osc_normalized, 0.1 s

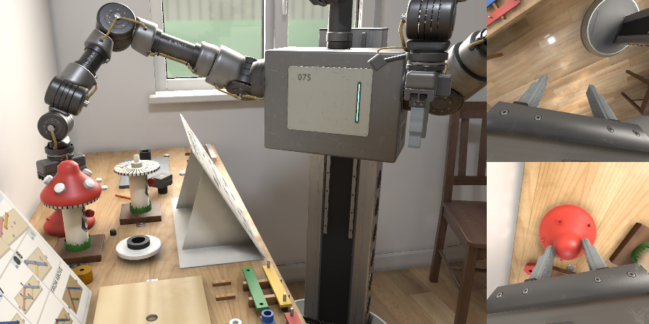R 464 -597 71, 0 0 -100, -95 31 0, 50. L 380 240 314, 0 0 -100, -100 3 0, 72. Camera 1247 305 518, -86 -42 -30, -44 90 -1

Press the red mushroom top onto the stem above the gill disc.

[0.000, 0.000, 0.000, 0.000, 0.000, 0.000, 0.27, 0.000, 0.000, 0.000, 0.000, 0.000, 0.000, -0.31]
